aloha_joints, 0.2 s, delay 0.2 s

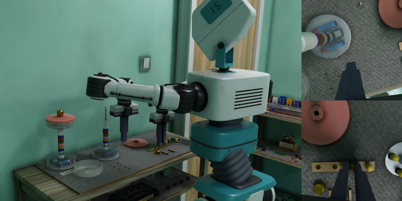R joints 91 8 -106 85 -87 74 -103, 448 13 33, 1 0 -100, 0 -100 0, 14. L joints 102 57 -105 113 -86 83 -126, 420 260 107, 0 0 -100, 0 -100 0, 0. Torso joints 364. Base. Camera -855 1059 621, 78 -58 -21, -59 -81 3
[1.784, 0.998, -1.841, 1.971, -1.498, 1.444, -2.192, 0.00, 1.596, 0.135, -1.850, 1.482, -1.525, 1.295, -1.802, 0.11, 0.364, 0.000, 0.000, 0.000]

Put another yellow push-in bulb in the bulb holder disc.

[1.784, 0.998, -1.841, 1.971, -1.498, 1.444, -2.191, 0.00, 1.610, 0.140, -1.840, 1.488, -1.515, 1.308, -1.803, 0.00, 0.364, 0.000, 0.000, 0.000]
